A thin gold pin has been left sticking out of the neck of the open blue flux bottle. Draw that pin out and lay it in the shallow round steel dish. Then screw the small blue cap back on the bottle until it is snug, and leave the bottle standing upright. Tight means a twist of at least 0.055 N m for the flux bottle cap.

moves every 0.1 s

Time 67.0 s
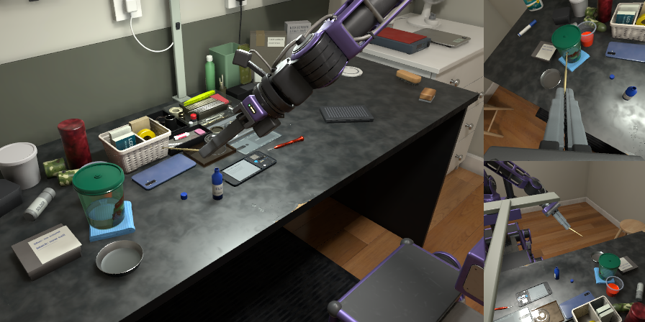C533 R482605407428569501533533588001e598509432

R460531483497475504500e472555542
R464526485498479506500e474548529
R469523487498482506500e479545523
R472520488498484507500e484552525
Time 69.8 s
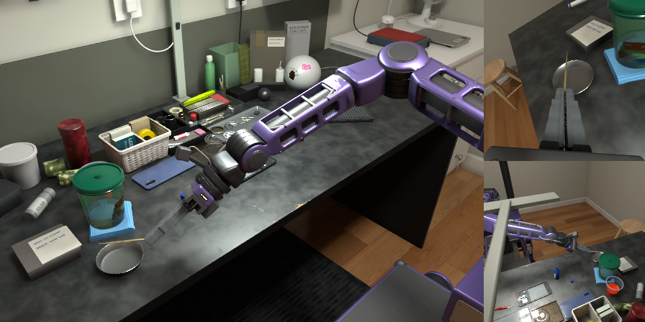C533 R457644396427555460480539590001e580581455

R500514500e499514502
R499514499
R499511500499500500500
R500509499e499512501
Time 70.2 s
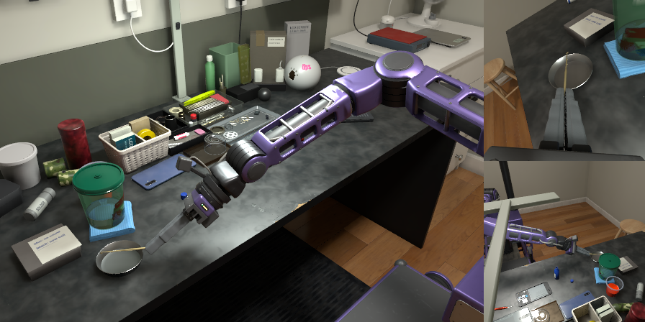C533 R457650396427555459480540590001e580586456

R500508501500500500513e502509502
R500505500e499505500
hold
hold
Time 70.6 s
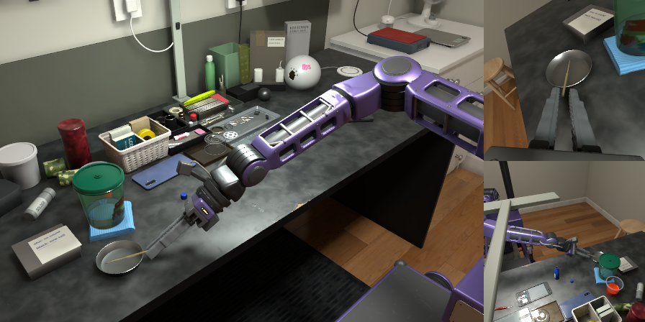C533 R457652396427555460480539590014e580588456

hold
hold
hold
hold
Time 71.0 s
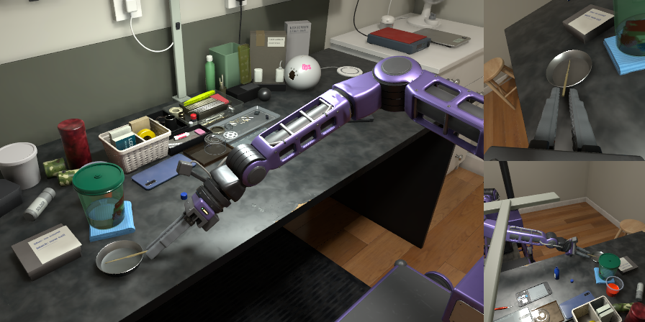C533 R457652396427555460480539590014e580588456

hold
R507494504500500500504e506488502
R514488509500500500510e513476504
R513479516502502497500e514472503
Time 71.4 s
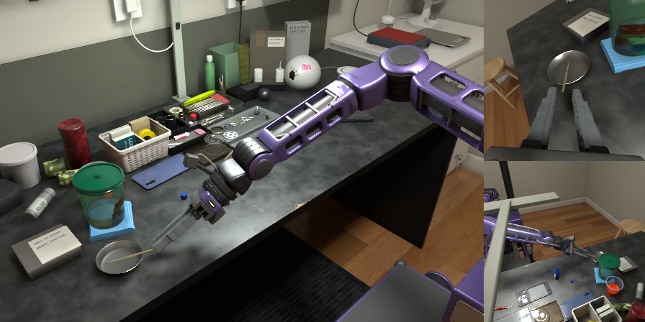C533 R461648399427555460481539590024e582583457

R508473523504505493506e513472501
R502468532506508489500
R499469542509510486503
R503479550511512484500
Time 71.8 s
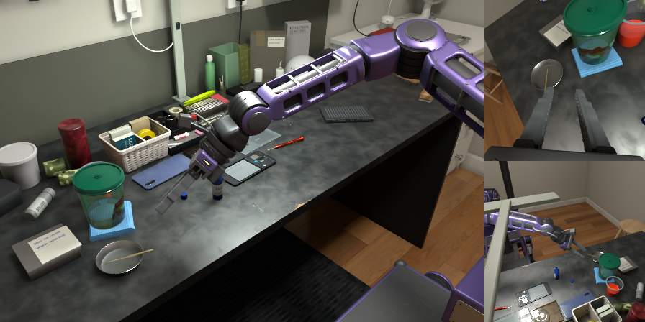C533 R461635414434571477499530595033e585570455

R508492557513515484500
R511504557514516485500
R512513552513515486500e491500495
R510520541510512489500e493522506
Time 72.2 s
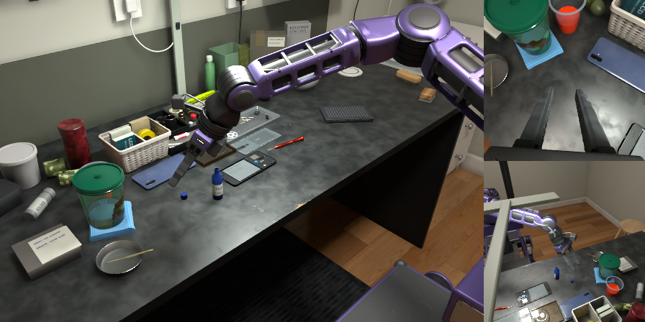C533 R465637438449586505525509597033e583562451

R507524530508509493503e494528508
R503520517506505496500e494523505
R502515510503503498500e497517504
R501507504e499510503
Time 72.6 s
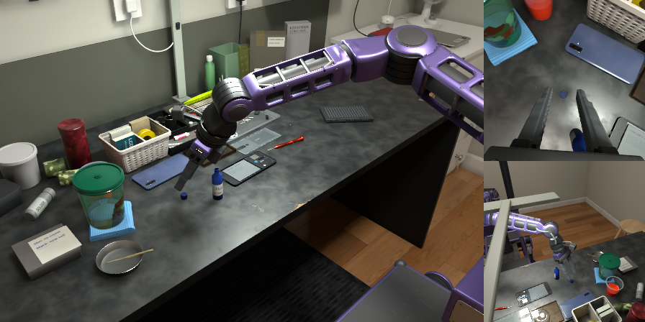C533 R467645445454588515532500595036e581572453

Re500503501
R500501499
hold
hold
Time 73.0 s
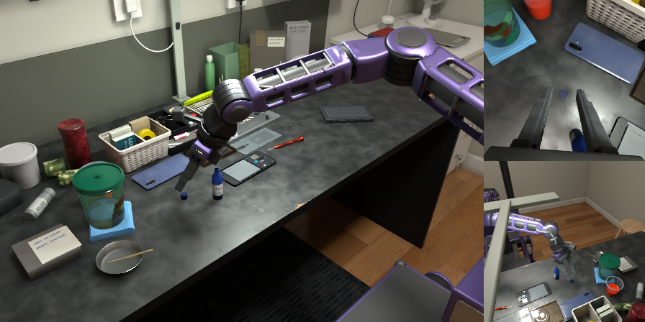C533 R467645445454588515532500595036e581573454

hold
R500508500500500500495e498509502
R499516500500500500492e498515503
R499517500e497513502
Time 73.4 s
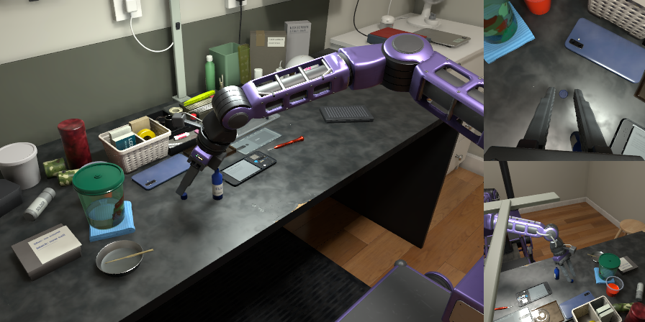C533 R467650445454588515532501595028e581576454

R500513499e498511502
R500510499e499510502
R500509500e499507501
R500505500e498504500
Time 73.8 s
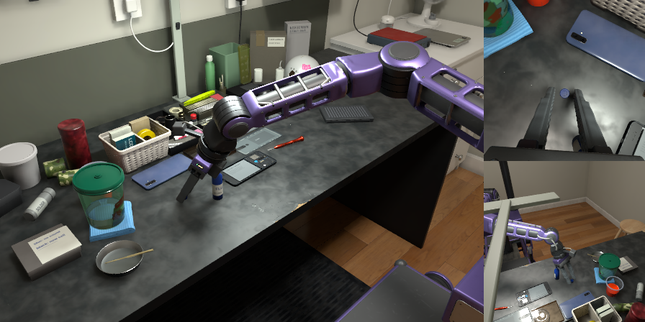C533 R467654445454588515532500595028e580580455

Re499502500
hold
R501500500500500500472
hold
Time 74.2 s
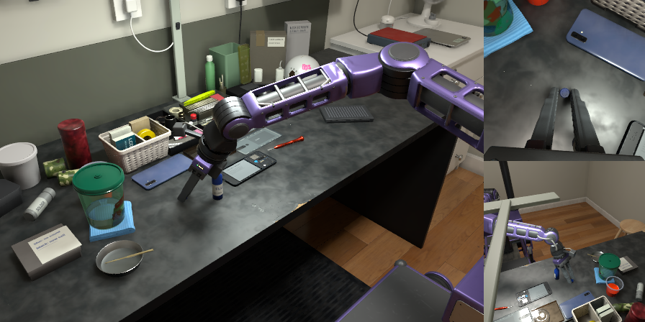C533 R467654445454588515532500595015e580581455

hold
hold
hold
hold
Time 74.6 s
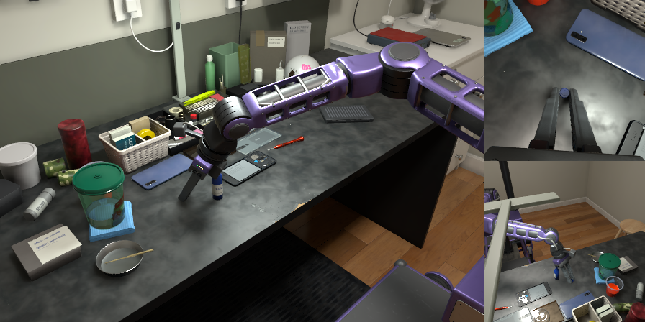C533 R467654445454588515532500595014e580581455

R500490500500499500500e500490498
R499478500500498500500e500481496
R500467500500497500500
R501461500500496499500
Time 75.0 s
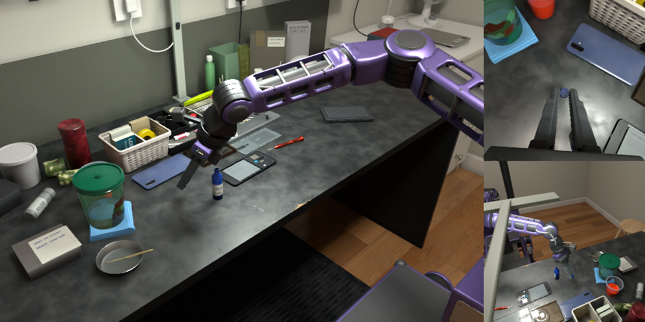C533 R467644445454588514528500596014e581574454

R508457500500494499500
R516460500500493500500
R528474501500492500500
R535491501500492500500
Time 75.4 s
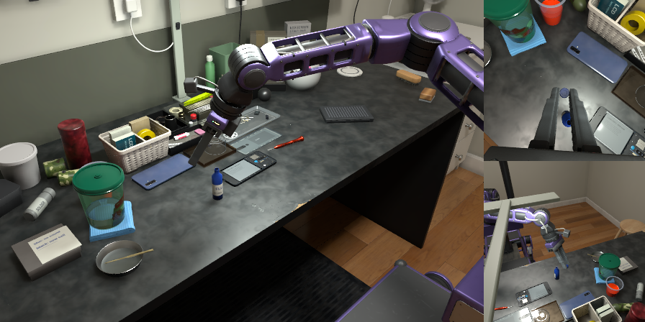C533 R476629445453588509518500598014e590566456

R537501501499492500500
R534505501499493500500
R526505501500495500500
R517504500
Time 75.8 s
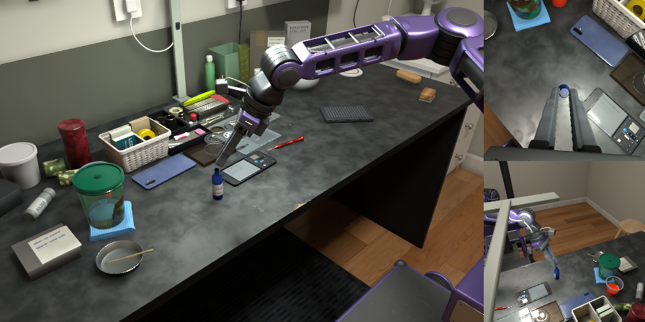C533 R489631446452587504509500600014e605566462

R508502500500499500500
R502501500e502504502
hold
hold
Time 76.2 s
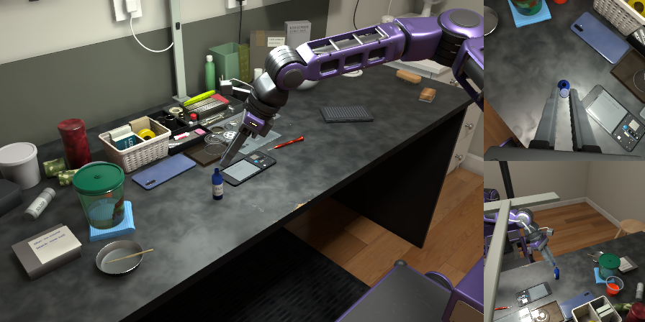C533 R490631446452587504508500600014e607566463

R496501500
R491503501
R490505500
R493505500
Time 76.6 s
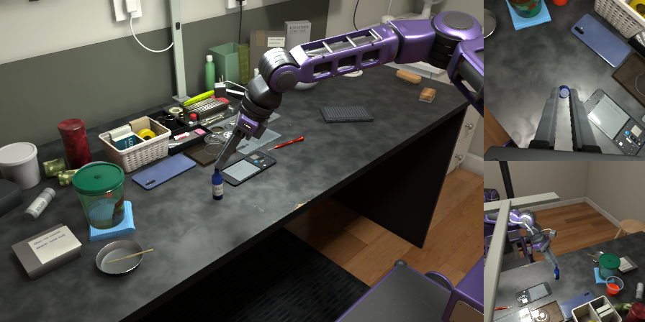C533 R487633446452588504508500600014e604567462

R496504501
R499505500e497496498
R500505499e498491496
R500504500e498493497
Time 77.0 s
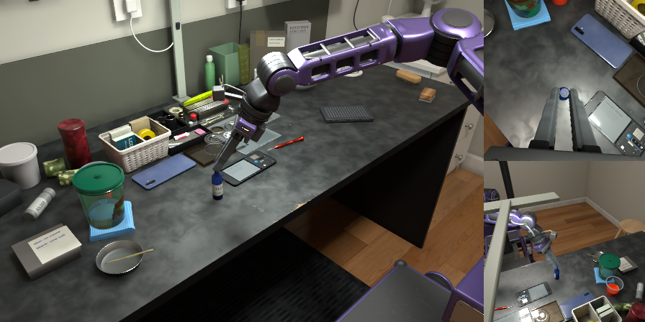C533 R486634446451587504508500600014e603566461

Re498496498
hold
hold
hold
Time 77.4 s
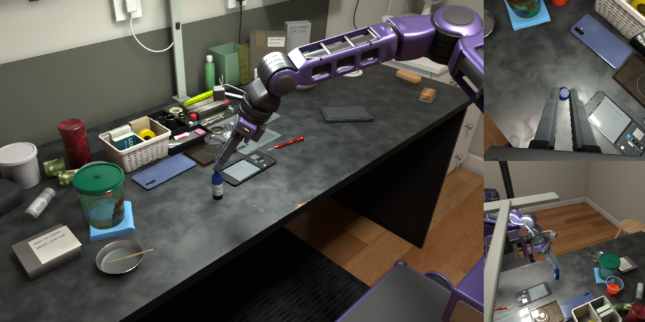C533 R486634446451587504508500600014e603565461

R500502500
R499498500
R500495500
R500496500
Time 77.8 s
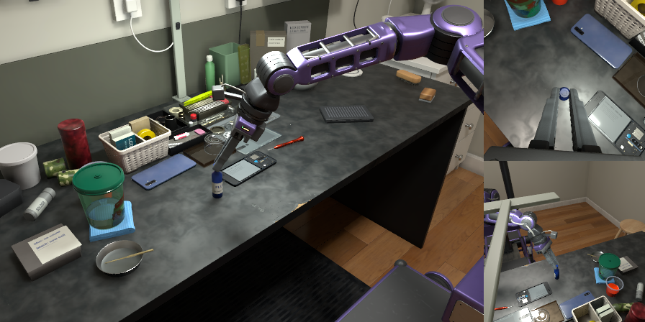C533 R486634446452587504508500600014e603564461

R500499499
R500502499
R500504499
R500504500
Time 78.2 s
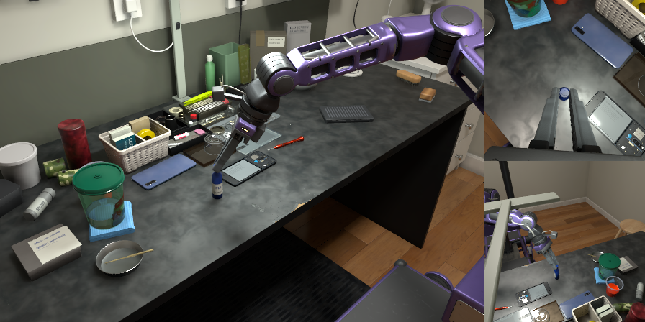C533 R486635446452587504508500600014e603564461

R500503500
hold
hold
R500502500500508500500
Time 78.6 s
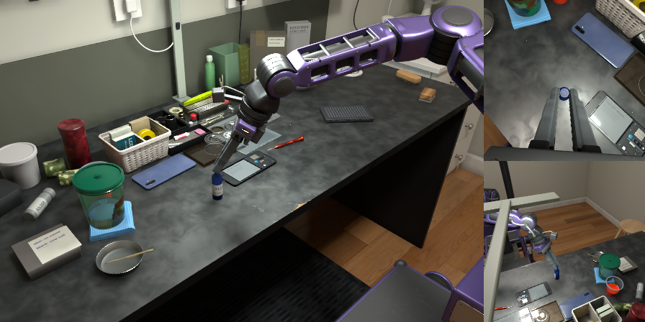C533 R486635446452587505510500599014e602565461

R500502500500515500500
R500503500500518499500
R500503500500518499500
R500502500500519499500
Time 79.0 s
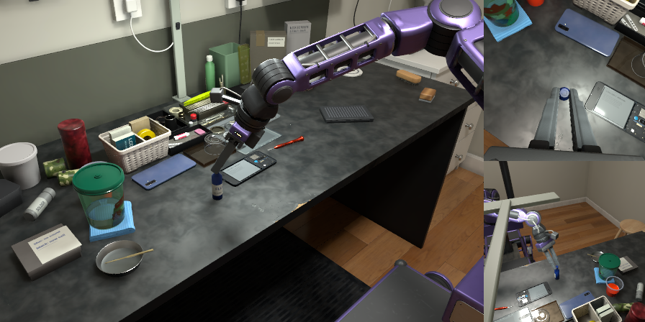C533 R486635446455587517536500593014e599559457

R500502500500519500500
R500502500500519500500
R500502500500517500500
R501498500500511499500
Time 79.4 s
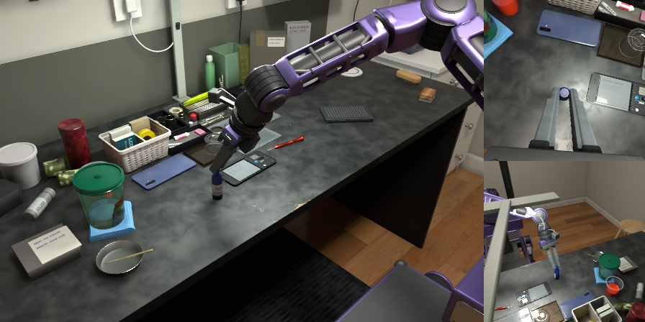C533 R486635446460587528558500581014e593555452

R502494499
R507494499
R512497499
R514499498
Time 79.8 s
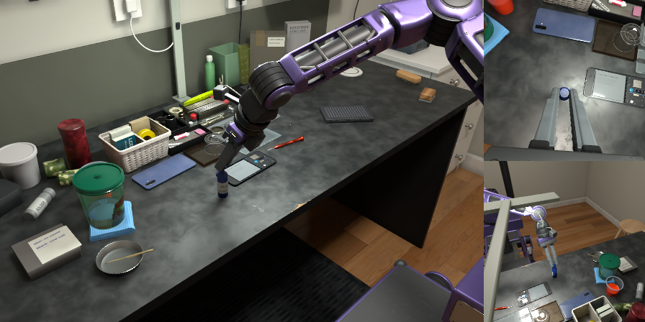C533 R490634446461588529560500580014e595552452

R514500498
R511501499
R507503500
R503504499
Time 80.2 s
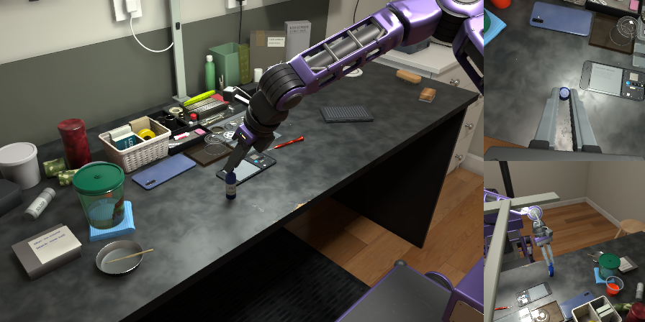C533 R494634445461588529560500580014e599551452

R501505500
hold
hold
hold
